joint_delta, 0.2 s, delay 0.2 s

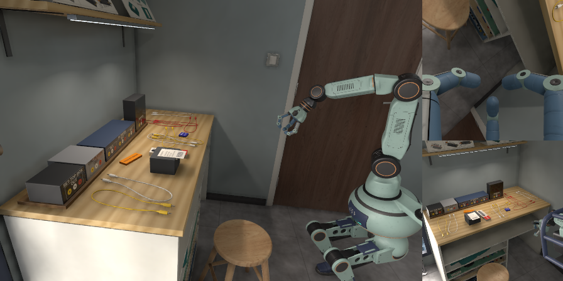R joints 37 -12 111 32 41 19, 447 -212 135, 54 -11 -83, 24 -93 28, 32, tips 0 -27 133, 19 11 132, -19 11 132. Torso joints 18. Base. Camera 1001 967 569, -14 -91 -39, -99 12 7

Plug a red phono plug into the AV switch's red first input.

R468500500483486525501t500503499i501501501m499501501
